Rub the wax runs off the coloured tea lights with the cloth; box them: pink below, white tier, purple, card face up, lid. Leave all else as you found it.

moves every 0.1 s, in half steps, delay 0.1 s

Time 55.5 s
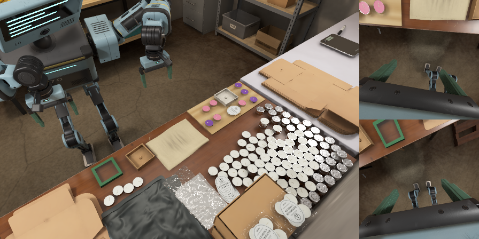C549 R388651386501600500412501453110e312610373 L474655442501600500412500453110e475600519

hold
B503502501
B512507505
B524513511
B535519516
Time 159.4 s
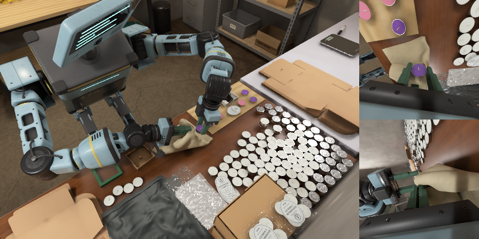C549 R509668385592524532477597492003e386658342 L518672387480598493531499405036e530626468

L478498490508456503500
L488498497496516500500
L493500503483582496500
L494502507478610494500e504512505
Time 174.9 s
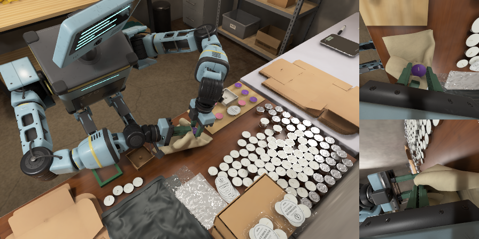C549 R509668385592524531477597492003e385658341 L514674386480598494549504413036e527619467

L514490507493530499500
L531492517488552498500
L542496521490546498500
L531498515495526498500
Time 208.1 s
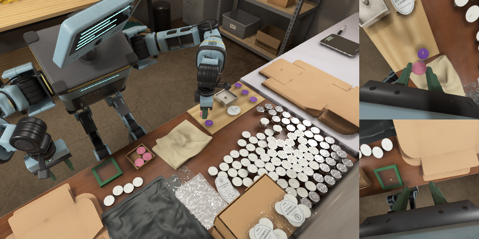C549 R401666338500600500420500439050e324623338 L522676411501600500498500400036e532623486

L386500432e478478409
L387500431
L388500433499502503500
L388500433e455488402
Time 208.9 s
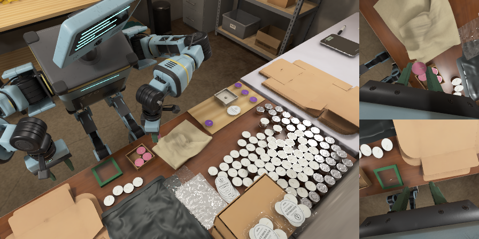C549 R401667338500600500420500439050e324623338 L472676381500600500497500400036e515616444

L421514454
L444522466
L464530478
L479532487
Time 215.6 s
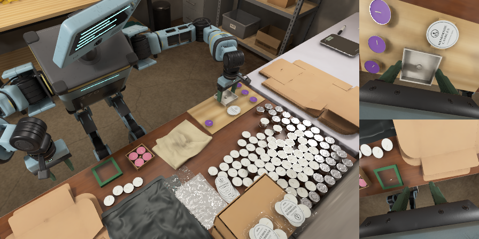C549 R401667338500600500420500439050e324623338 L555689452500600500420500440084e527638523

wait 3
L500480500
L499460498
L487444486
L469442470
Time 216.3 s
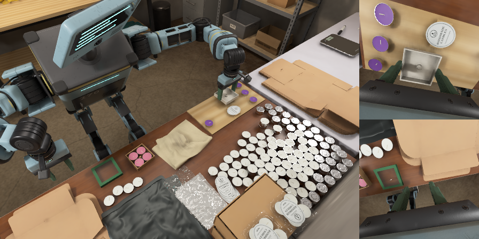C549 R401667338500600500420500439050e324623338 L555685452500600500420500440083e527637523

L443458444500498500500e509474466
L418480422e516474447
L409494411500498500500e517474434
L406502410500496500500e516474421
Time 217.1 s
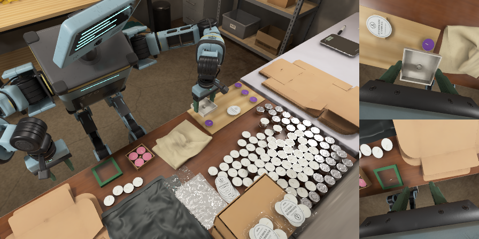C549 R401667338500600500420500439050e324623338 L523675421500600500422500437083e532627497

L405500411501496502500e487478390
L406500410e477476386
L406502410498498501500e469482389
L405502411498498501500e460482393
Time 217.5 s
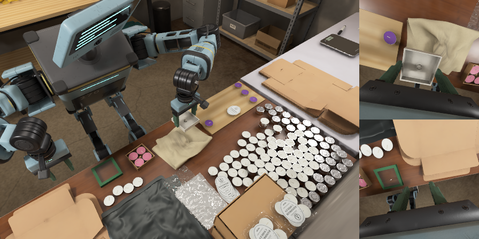C549 R401666338500600500420500439050e324623338 L502675401500600501424501435083e530622472

L405500412498498501500
L407500412498498501500
L410500413500496500500
L415502419e431496410
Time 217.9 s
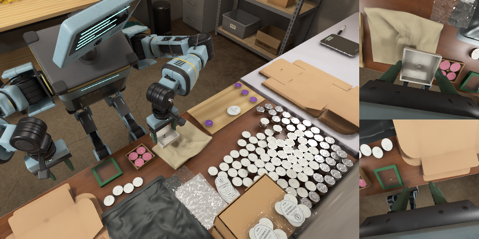C549 R401667338500600500420500439050e324623338 L481676381500600500425500434083e519619448

L430510434e440498432
L448518451
L467526469
L481530482498500501500
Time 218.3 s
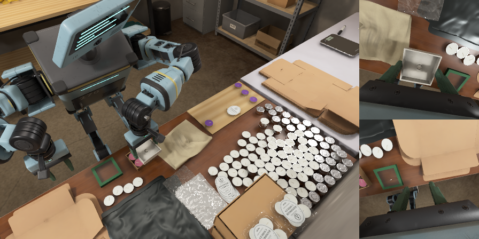C549 R401666338500600500420500439050e324623338 L465678366500600501426501433083e505620431

L492518491
hold
hold
hold
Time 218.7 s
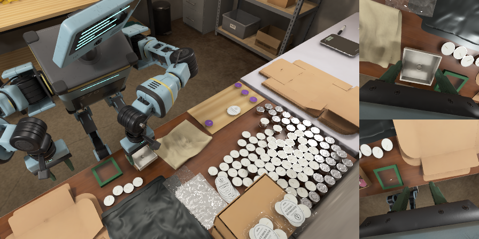C549 R401667338500600500420500439050e324623338 L462682364500600500426500433083e503622428

L492502512
L484506522
L482508523500498500500
L486508517
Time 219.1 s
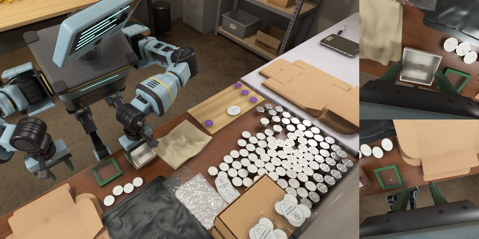C549 R401667338500600500420500439050e324623338 L460683367500600500426500432083e504622429

L493510509
L497512503
L500514500
L500512500
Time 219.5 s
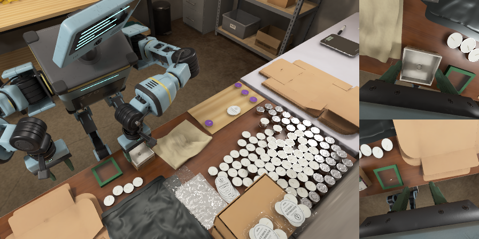C549 R401667338500600500420500439050e324623338 L458685369500600500427500432083e505623429

L500508500
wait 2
L500502500
L500502500500500500513
hold
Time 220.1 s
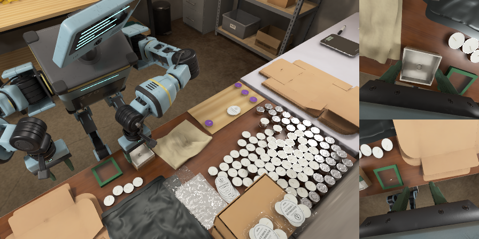C549 R401667338500600500420500439050e324623338 L459686369500600500427500432083e505624429

hold
L500502500
hold
hold
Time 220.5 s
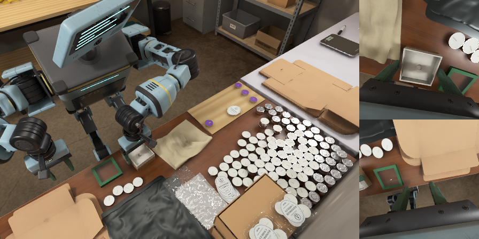C549 R401667338500600500420500439050e324623338 L458687369500600500427500432096e505624429

hold
L500480500
Re500500500 L505464502500500500497e501476508
L523460514e513474520
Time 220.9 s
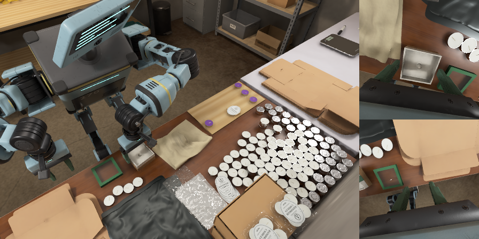C549 R401667338500600500420500439050e324623338 L459684369500600500427500432096e505624429

L547464528500500500497e533478540
L575478542500498500500
L597492554500498500497
L608498562500498500500
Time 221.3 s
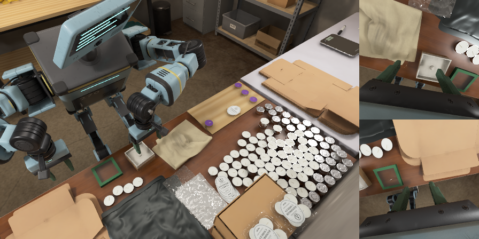C549 R401667338500600500420500439050e324624338 L471678376500600500427500431088e512619438

L608502564500498500497e559508592
L608502562500498500500e548504590
L608500562502498499497e541508589
L608500562502496499500e533512586
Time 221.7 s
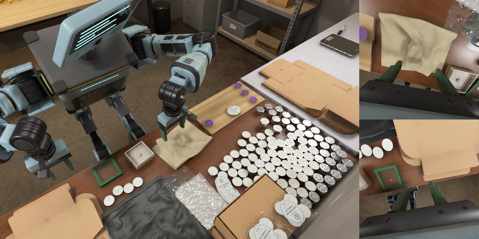C549 R401667338500600500420500439050e324623338 L495678390500600499428499430082e525621458

L605500561500496500497e526510585
L602504560
L596502555501498497497
L576512545
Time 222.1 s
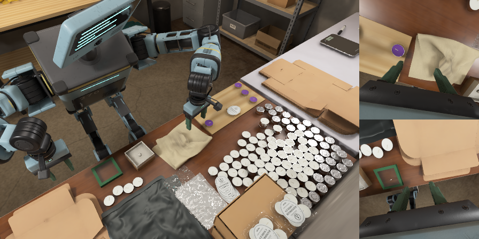C549 R401666338500600500420500439050e324623338 L518678403499600499430499429076e531624477

L558518534502500499497
L537524521
L521528513500498500497
L509518507
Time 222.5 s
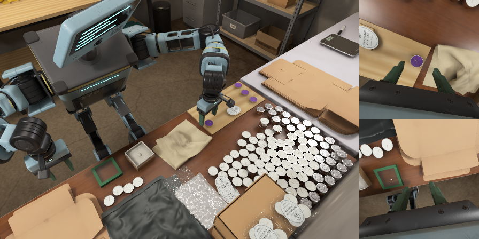C549 R401667338500600500420500439050e324623338 L529683410500600500430500429070e533628486

L503506503500500500497
Le497492499
L499500498500500500497
hold
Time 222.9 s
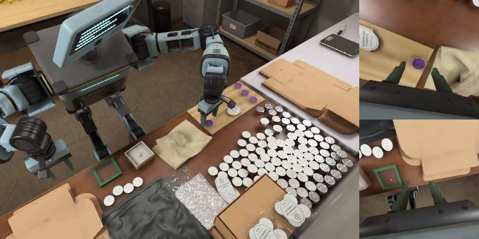C549 R401667338500600500420500439050e324623338 L530684411499600500430500428064e533629487

L500500500500500500497
hold
L500500500500500500497
hold
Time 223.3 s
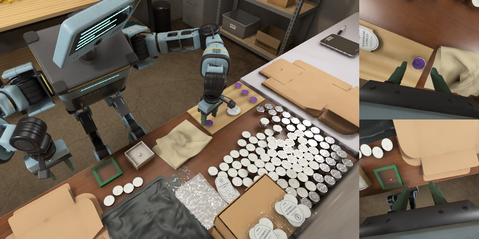C549 R401667338500600500420500439050e324623338 L530684411499600500430500428058e533628487

L500500500500500500497
hold
L500500500500500500497
L500506500500500500495
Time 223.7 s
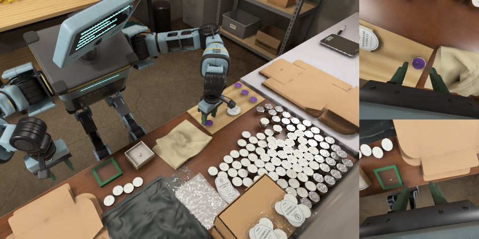C549 R401667338500600500420500439050e324623338 L530684411499600500430500428052e533628487

L503518501500500500495
L504526500500500500496
L504522500
L502514499
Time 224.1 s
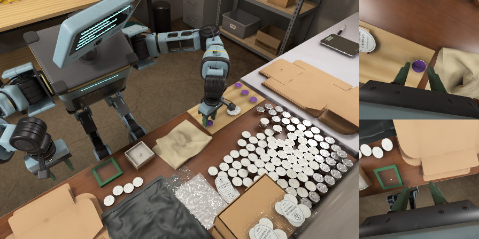C549 R401667338500600500420500439050e324623338 L531688411499600500430500428046e533630487

L500506500
hold
L500500500500500500495
hold
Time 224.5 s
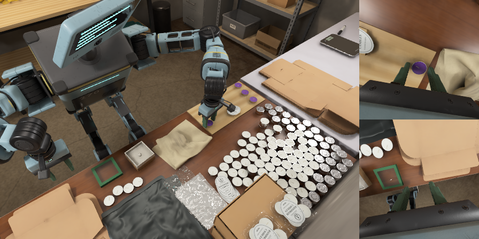C549 R401667338500600500420500439050e324623338 L531689411499600500430500428041e533631487

L500500500500500500495
hold
L500500500500500500495
hold
L500500500500500500495
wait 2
L500478500
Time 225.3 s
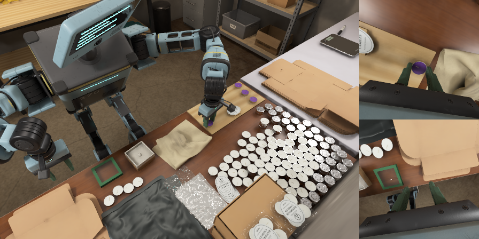C549 R401667338500600500420500439050e324623338 L531689411499600500430500428036e533631487

L497454497
L482438488
L461436475
L429454452e489466448
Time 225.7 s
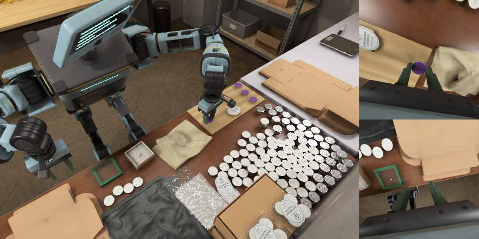C549 R401667338500600500420500439050e324623338 L529681410499600500430499428036e533628486

L400478434e483470420
L386492427e478480409
L383498426e470480406
L383502426e462482401
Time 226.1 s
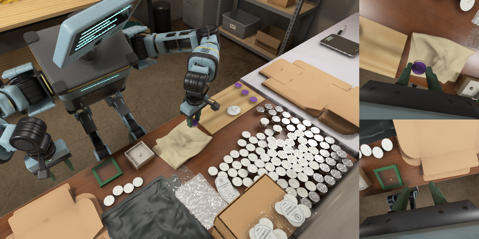C549 R401667338500600500420500439050e324623338 L509674397500600500430500428036e529622470

L385500426e454490398
L385500426e446494399
L388502428e440496406
L407506440e442496422
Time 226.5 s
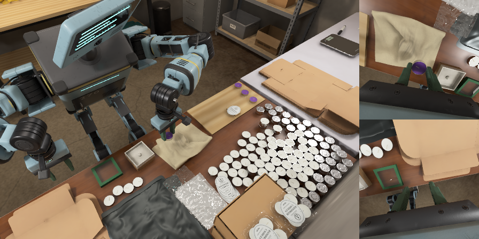C549 R401667338500600500420500439050e324623338 L484674380500600501430501428036e519619448

L428512455e452504440
L452520469e468508462
L470526480
L487518490
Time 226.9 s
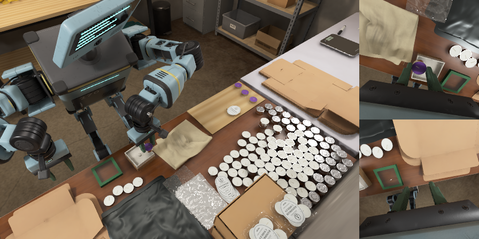C549 R401667338500600500420500439050e324623338 L467677369500600500430500428036e508619434

hold
hold
hold
L498508501
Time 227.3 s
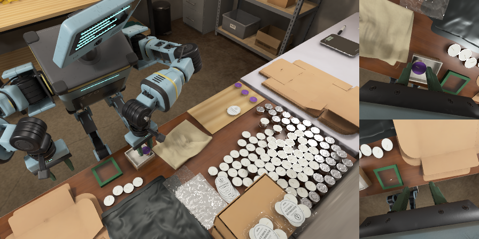C549 R401667338500600500420500439050e324623338 L465679368500600500430500428036e507620432

L498518501
L501520502
L503518501
hold
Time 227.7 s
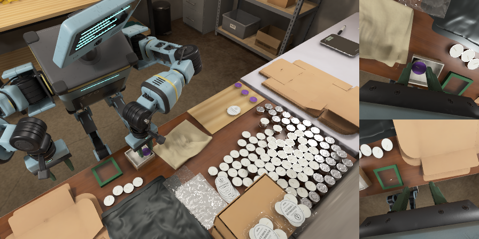C549 R401667338500600500420500439050e324623338 L465683368500600500430500428036e507622432

L500502500500500500510
L500500500500500500507
L500500500
hold
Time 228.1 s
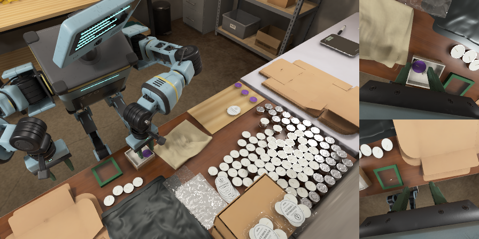C549 R401667338500600500420500439050e324623338 L466684368500600500430500428043e508623432

hold
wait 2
L503482501
L509468505500500500503
L533470521
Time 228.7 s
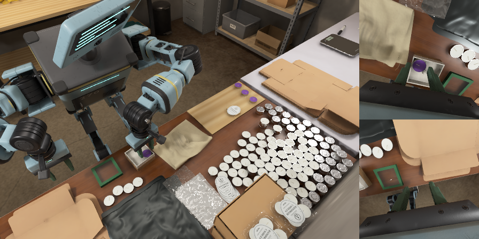C549 R401667338500600500420500439050e324623338 L466681369500600500430500428043e508622432

L561480539500498500500e542488552
L587490554e555492572
L601498563500498500500e561502585
L608502569e558506593
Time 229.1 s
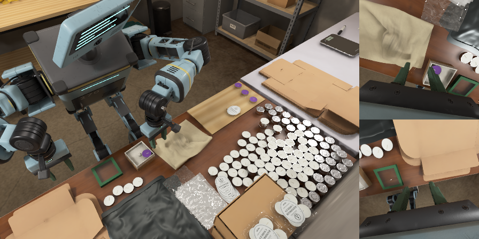C549 R401667338500600500420500439050e324623338 L481677378500600500431500428046e516619443

L609500571500496500500e551508598
L609500571e542514593
L609498571502498499500e533512592
L609500571502498499500e526512591
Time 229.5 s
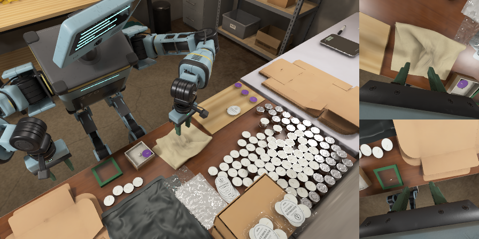C549 R401666338500600500420500439050e324623338 L505677394499600499433499426046e528622464

L611500570502496499500e519514585
L611500570e513514581
L609500571500498500500
L609500571499496498500
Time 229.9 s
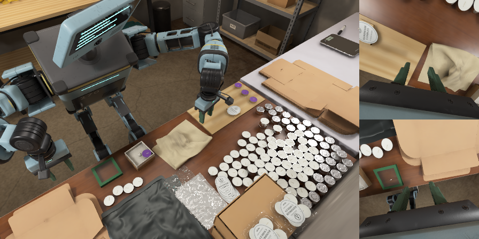C549 R401667338500600500420500439050e324623338 L529677409499600500434499425046e532625484

L609500571501496497500
L608500569e498510551
L608500569502498499500e497504538
L608500569500496500500e497504529
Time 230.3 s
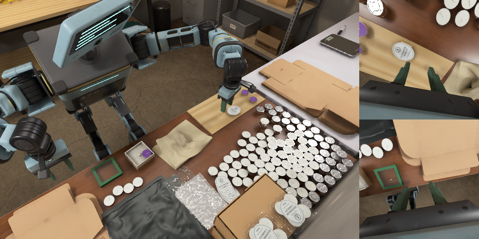C549 R401666338500600500420500439050e324623338 L553677425500600500436500424046e533629498

L608500569500496500500
L606502568
L596506561501498497500
L578512549
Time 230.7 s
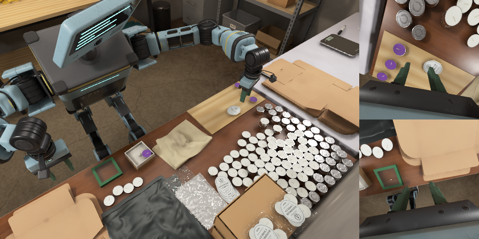C549 R401667338500600500420500439050e324623338 L577678440499600500437499422046e532630502

L557520536
L537528521
L522532510500498500500
L511520504
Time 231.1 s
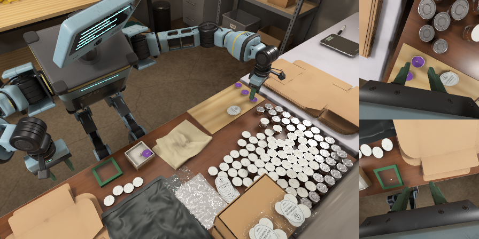C549 R401667338500600500420500439050e324623338 L588683447500600500438500422046e533632501

hold
hold
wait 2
L500512500
L497524499e501500502
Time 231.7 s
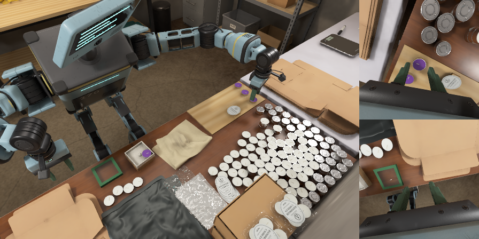C549 R401667338500600500420500439050e324623338 L589684448500600500438499421046e533633500

L497524499
L500518500
hold
hold
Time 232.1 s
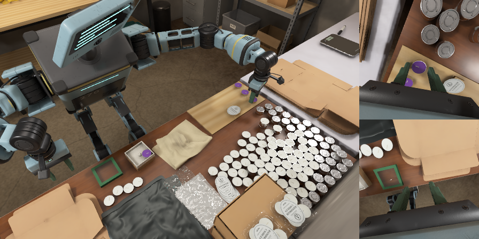C549 R401667338500600500420500439050e324623338 L589689448500600500438499421046e533634501

L500500500500500500495
hold
L500500500500500500495
hold
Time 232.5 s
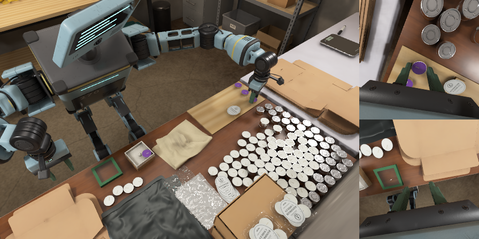C549 R401667338500600500420500439050e324623338 L589689448500600500438499421041e533634501

L500500500500500500495
hold
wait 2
L500480500500500500505
L497460497
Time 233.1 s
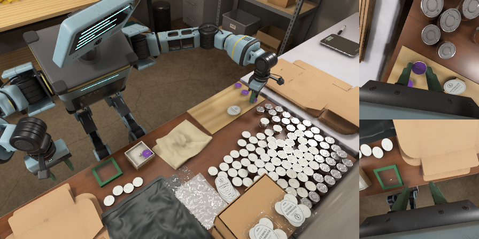C549 R401667338500600500420500439050e324623338 L589689448499600500438500421036e533634501

L487442490
L472434480
L439450459
L409474441e498488505
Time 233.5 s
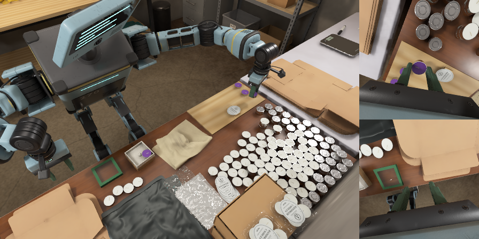C549 R401667338500600500420500439050e324623338 L584676444500600499439500421036e533631501

L396490432e499490498
L393498429e500492489
L393500429e501490478
L390502428e501486467
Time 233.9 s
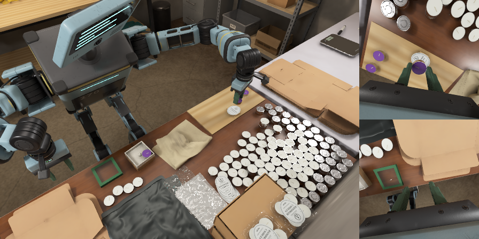C549 R401667338500600500420500439050e324623338 L561674429500600500438500421036e532628501

L390502428
L390502428
L392500427
L391500429e493480429
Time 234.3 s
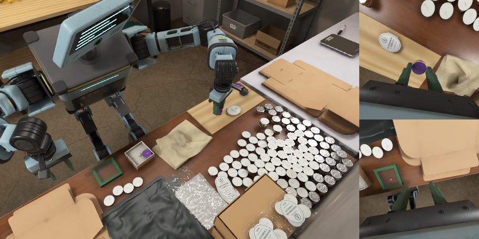C549 R401667338500600500420500439050e324623338 L537674413500600500438500421036e533626492

L391500429e489480424
L393500429e486484421
L393502429e479482416
L393500429
